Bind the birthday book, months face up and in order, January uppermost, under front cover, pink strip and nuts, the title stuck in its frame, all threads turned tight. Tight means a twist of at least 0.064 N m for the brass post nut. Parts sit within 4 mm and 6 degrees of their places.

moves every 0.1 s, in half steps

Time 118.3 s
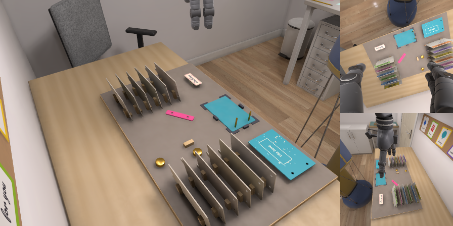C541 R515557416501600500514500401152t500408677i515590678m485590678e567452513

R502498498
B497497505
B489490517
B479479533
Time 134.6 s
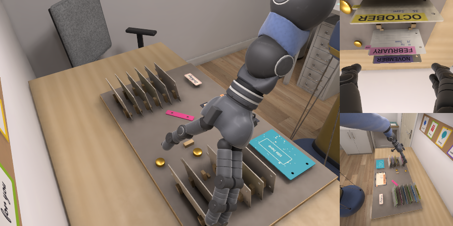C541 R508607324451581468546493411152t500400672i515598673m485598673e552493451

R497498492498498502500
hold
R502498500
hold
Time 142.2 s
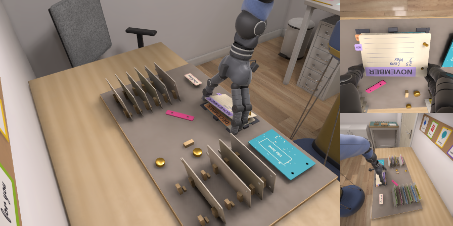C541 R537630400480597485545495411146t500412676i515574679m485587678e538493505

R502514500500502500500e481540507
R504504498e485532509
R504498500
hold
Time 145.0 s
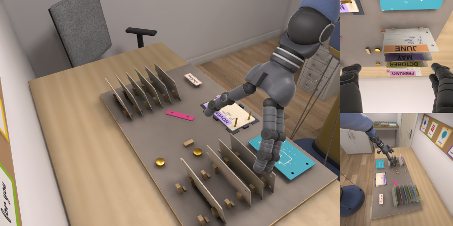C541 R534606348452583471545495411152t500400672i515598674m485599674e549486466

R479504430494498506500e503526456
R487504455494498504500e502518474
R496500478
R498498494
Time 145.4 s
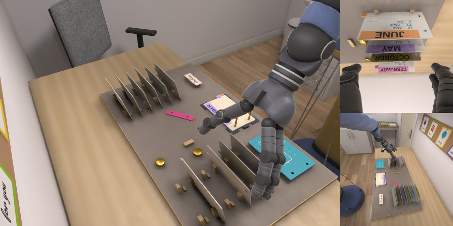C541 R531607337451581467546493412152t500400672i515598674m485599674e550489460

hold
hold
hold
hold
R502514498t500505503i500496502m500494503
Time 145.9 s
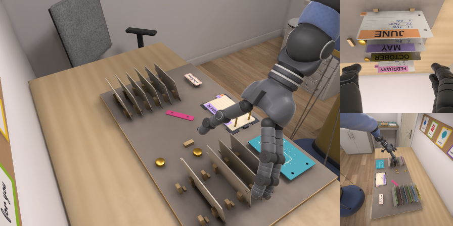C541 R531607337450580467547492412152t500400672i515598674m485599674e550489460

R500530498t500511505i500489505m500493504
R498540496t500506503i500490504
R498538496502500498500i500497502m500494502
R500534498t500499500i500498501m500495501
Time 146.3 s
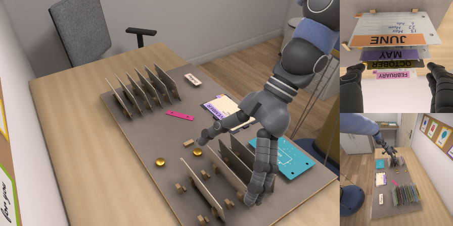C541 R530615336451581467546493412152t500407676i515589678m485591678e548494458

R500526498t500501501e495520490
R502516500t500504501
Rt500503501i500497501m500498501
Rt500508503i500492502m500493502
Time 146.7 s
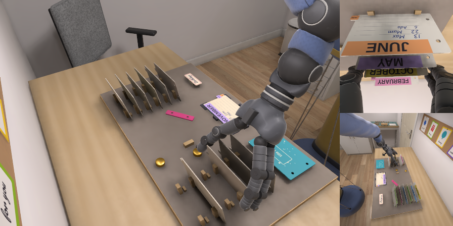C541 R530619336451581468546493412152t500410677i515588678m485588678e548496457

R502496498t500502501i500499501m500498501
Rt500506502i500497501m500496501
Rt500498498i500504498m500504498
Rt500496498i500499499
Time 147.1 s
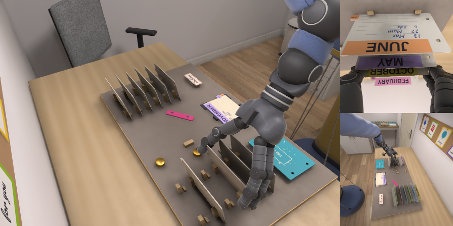C541 R530619336451581468546493412147t500415678i515585679m485584679e548496456

Rt500494496i500497500m500504499
Rt500499499i500494501
Ri500494501
Rt500504501i500495501
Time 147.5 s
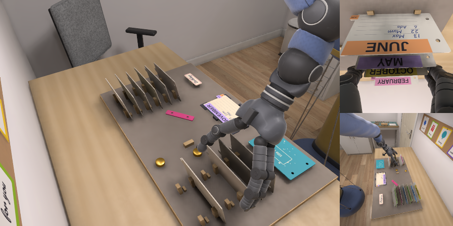C541 R530619336451581468546493412151t500411676i515580679m485588678e548496456

Ri500495501
Ri500495500
hold
Rt500501499
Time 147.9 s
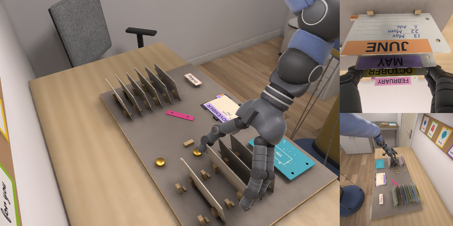C541 R530619336451581468546493412147t500412676i515577679m485588678e548496456

Rt500500499
hold
Rt500503501
Rt500504501
R502494500
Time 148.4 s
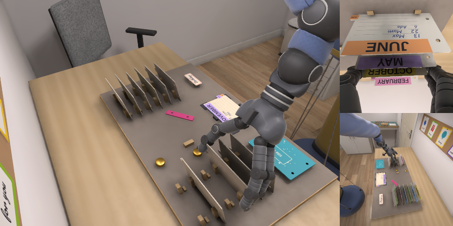C541 R530619336451581468546493412146t500413675i515577679m485588678e548496456

R502490498
R498474496
R492452493
R488430493e509470513
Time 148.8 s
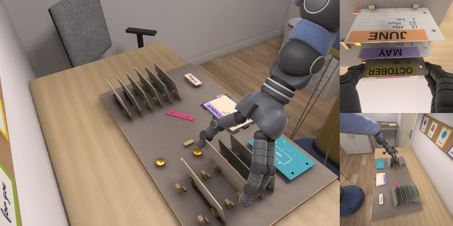C541 R528612335451581467546493412146t500414675i515577679m485588678e548494458

R490418493e513462513
R494406496e515456517
R502396502e516452525
R512406527e511452541
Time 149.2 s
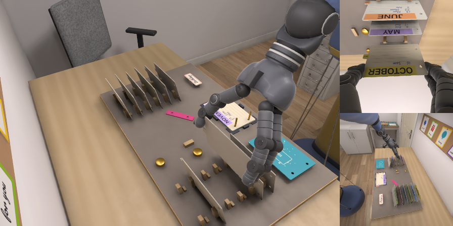C541 R527592335451581467547492412146t500414675i515577679m485588678e552484462

R525438562e501458562
R533468589
R539488599
R538500601e486486579
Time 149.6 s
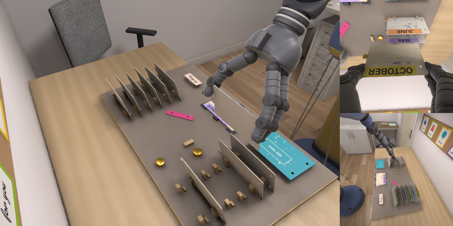C541 R533586354451581467547492412146t500414675i515577679m485588678e551476477

R540510601502500498500e486490575
R540516601e486496575
R541524599504500496500e485504571
R539532599504500494500e483510569
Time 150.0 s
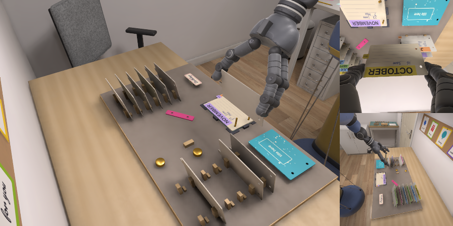C541 R541590375452582468547493412146t500414675i515577679m485588678e549474493

R537534597504500494500e483512567
R537536597504500494500e485514567
R537536597504500494500e487516567
R535538591507500492500e485520563
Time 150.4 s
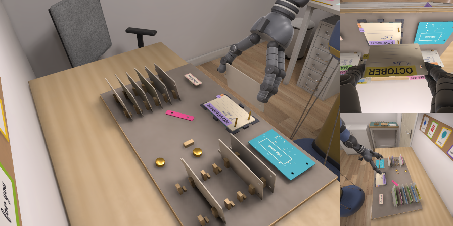C541 R548598396455584469547493412146t500414675i515577679m485588678e547475507

R534546585507500492500e484528555
R516554557507502488500e479538539
R489556515509502487500e475544512
R461552479511500483500e474546494
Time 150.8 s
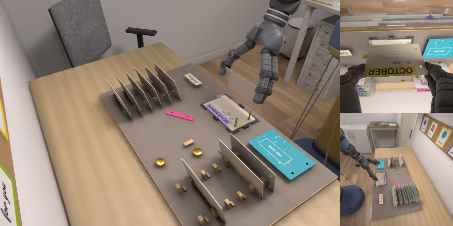C541 R549609405462589474546493411146t500414675i515577679m485588678e543482514

R445548464513500481500
R444546466514500479500
R456552475512500479500
R469552488509500483500
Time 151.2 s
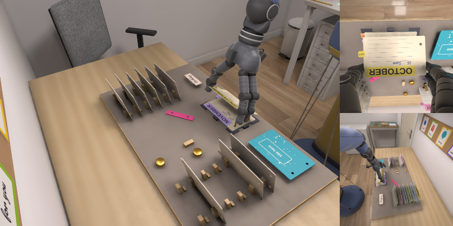C541 R538621398476596483545495411146t500414675i515577679m485588678e538491509

R482542499507500488500
R494526502504500494500e492518493
R500510502
R502498498500500500500
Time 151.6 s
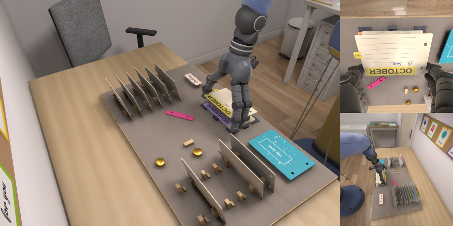C541 R537626399480597485545496411146t500414675i515577679m485588678e536495507

hold
R502498500
hold
hold
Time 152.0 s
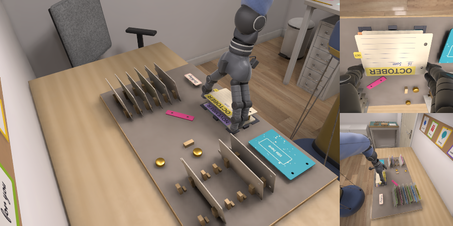C541 R536626399480597485545495411146t500414675i515577679m485588678e536495508

hold
R506500504
R507504509
R506506506
R504504502
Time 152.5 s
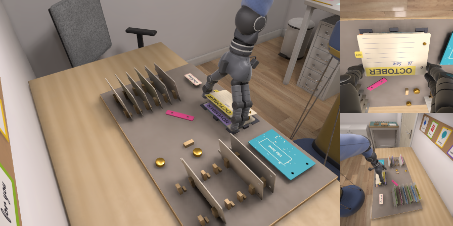C541 R537627400480597485545495411146t500414675i515577679m485588678e536496508

R502506498
R502510498
R502516500
R502518500
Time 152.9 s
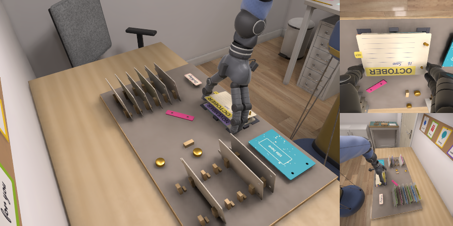C541 R537630400480597485545495411146t500414675i515577679m485588678e535498508

R504512500
hold
hold
hold
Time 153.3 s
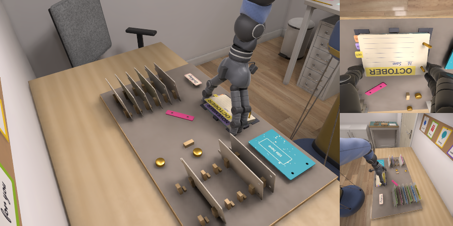C541 R537632400480597485545495411146t500414675i515577679m485588678e535499507

hold
Ri500498500
R502494498t500501500i500499500
Rt500499500i500501500m500501500
Rt500497500i500502500m500503500
Rt500496500i500503500m500504499
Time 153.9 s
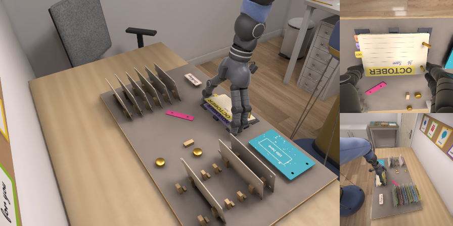C541 R537631400480597485545495411149t500412675i515579679m485589678e535499507

R502494500t500496500i500504500m500504498
R502480500t500490497i500516496m500511493
R502462500t500491497i500517495e507480511
R500432504500500502500m500506497e514462523
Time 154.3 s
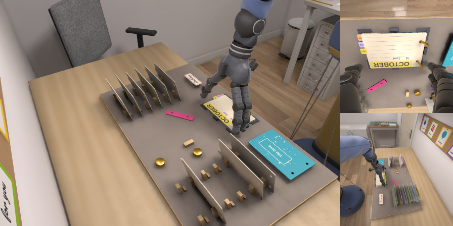C541 R537628400480597485545495411152t500403673i515592676m485599673e536497509

R493408514497500508500m500500501e523448536
R477406536495502518500
R458422557492502527500m500498501
R439442566492502529500i500501500
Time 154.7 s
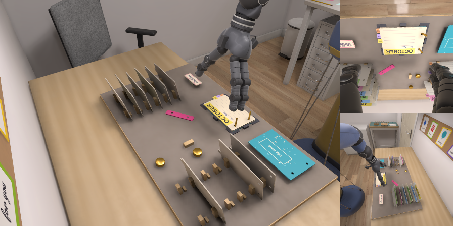C541 R533612405472594482545497411152t500400672i515598674m485599674e541487521

R423454560492502529500e511498587
R408472545492500523500e504514579
R400486528493500517500e497530570
R392498516493500510500
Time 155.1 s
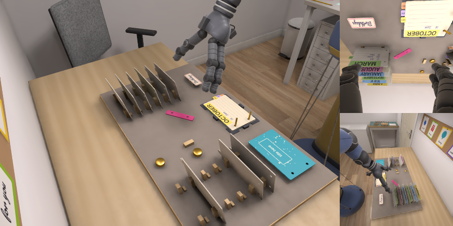C541 R512604417455586476545498411152t500400672i515599674m485598674e542489537

R389504512493498508500e479576559
R389504510494498506500e478578554
R389506512492500505500e485562543
R393504508491498507500e492544529
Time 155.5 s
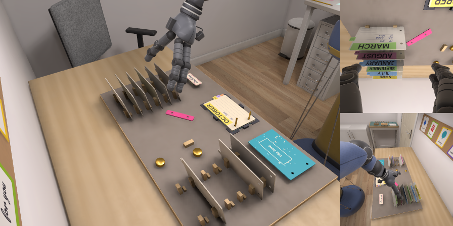C541 R488605419453583471546496411152t500400672i515599674m485598674e539501546

R401504506493498508500e492538521
R423504504e493532515
R450500502496500504500e495522510
R478498500
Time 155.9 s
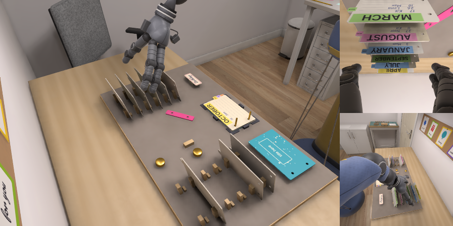C541 R472606420451581468547494412152t500400672i515599674m485598674e538506549

R494496500498500502500
hold
hold
hold
hold
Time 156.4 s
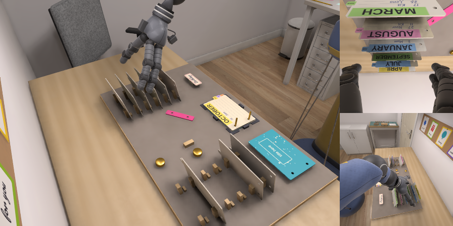C541 R470606420450580467547493412152t500400672i515599674m485598674e538506550

R502514498t500504503i500494503m500495503
R500528496t500511505m500489505
R498538494502500498500t500509504i500494503m500495503
R499536492t500503502i500495503m500496502
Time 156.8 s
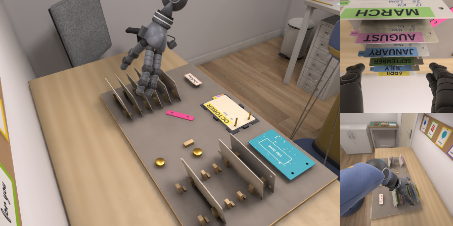C541 R469612419450581468547494412152t500409676i515593676m485591677e536509548

R500534494500500498500i500496502m500497501e491518487
R500528496500500498500t500500501i500496501
R500512496t500502500i500499500m500499500
Rt500506502i500496502m500495502
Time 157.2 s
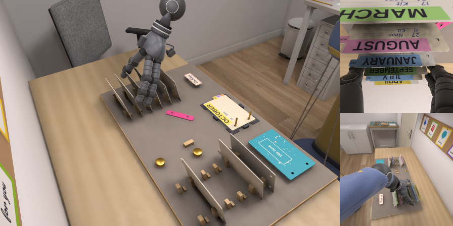C541 R469618418452582468547493412152t500408677i515589678m485589678e535511546

Rt500502500i500499500m500499500
R504498500t500504501i500495501m500496501
Rt500510503i500492502m500492502
Rt500496497i500501498m500490503
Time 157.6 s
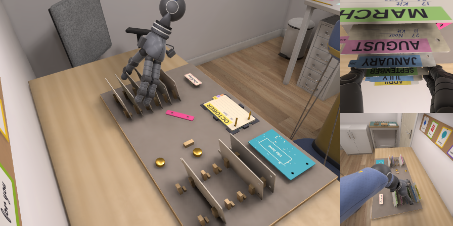C541 R469618418452582468547493412144t500416679i515583680m485582680e535511546

Rt500492496i500497500
Ri500498499
Rt500497498i500494501
Rt500503501i500494501
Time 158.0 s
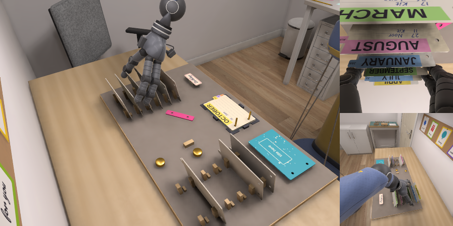C541 R469618418452582468547493412149t500407675i515580679m485579681e535511546

Rt500505502i500494501
Rt500506502i500494501
Rt500504501i500495500
Rt500502500i500495500
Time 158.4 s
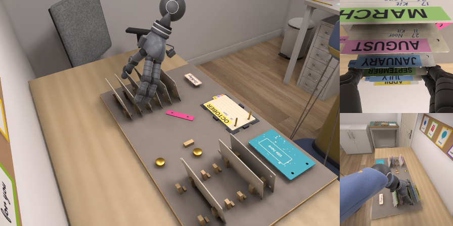C541 R469618418452582468547493412143t500412676i515576679m485579681e535512546

hold
Rt500503500m500496501
Rt500504501
Rt500505501
R502496500
R502490498
R500480498
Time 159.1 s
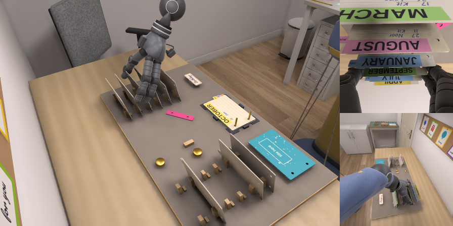C541 R469618418452581468547493412142t500413675i515576679m485579681e535511546

R494458494
R489434491e506474494
R489410489e510464495
R495400492e512460497
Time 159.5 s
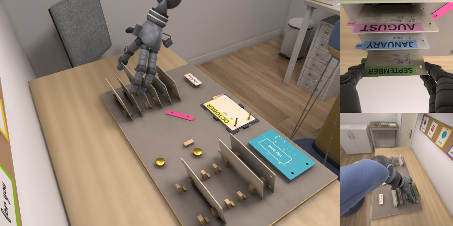C541 R467606417452581468547493412140t500413675i515576679m485576682e537506545

R511394493e516458501
R533400494e518458505
R569432489e515466507
R599466486e512474503
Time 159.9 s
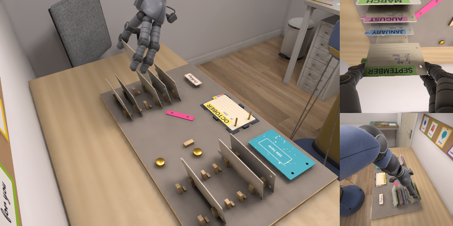C541 R473588416452581468547493412140t500413675i515576679m485576682e541497547

R617490485e508482499
R619498485e506484494
R620500483e505482488
R620504483e503480482
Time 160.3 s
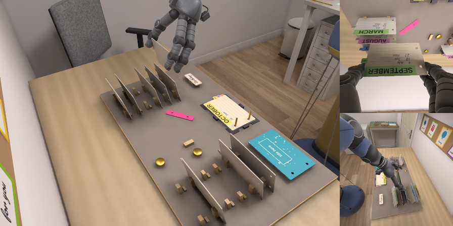C541 R497587413451581468547493412140t500413675i515576679m485576682e543492545

R620512483e500484474
R617522485502498496500e498486468
R615530485502498494500e499484460
R614534485503500492500
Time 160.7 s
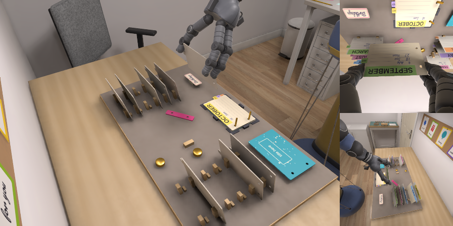C541 R520591410452582468547493412140t500413675i515576679m485576682e543487538

R614536485503500492500
R612538484504498494500
R610542484504498494500e495490429
R599546486505500492500e495494429
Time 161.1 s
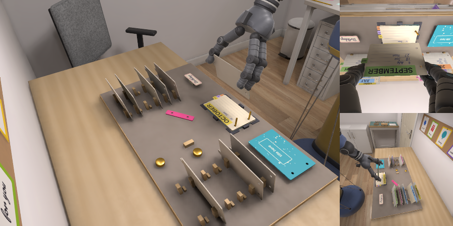C541 R543599408456584470547493412140t500413675i515576679m485576682e543484523

R555554484507500486500e488518451
R504562480509500483500e476544476
R458556471511500481500e473552486
R439548463512500479500e475550488
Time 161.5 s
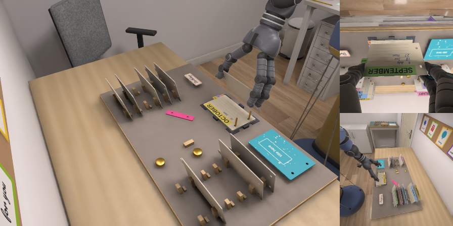C541 R547612403465590476546494411140t500413675i515576679m485576682e539489514

R442550466512498479500e477550482
R458556475511498481500
R475550488509500485500
R486538499507500488500
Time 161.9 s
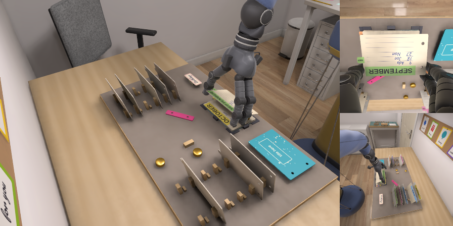C541 R537623398478596484546495411140t500413675i515576679m485576682e535498509

R496520504
hold
hold
hold
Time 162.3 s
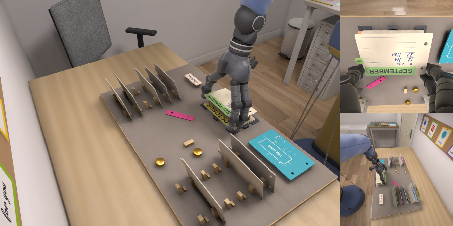C541 R536626399481597485546495411140t500413675i515576679m485576682e534500509

hold
R502498500
R502498500
hold
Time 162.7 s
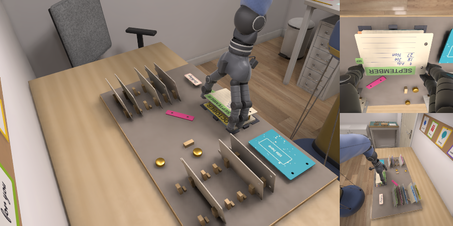C541 R536626399481597485546495411140t500413675i515576679m485576682e534500509

hold
R506502504
R507504509500502500500
R506506506
R502504502
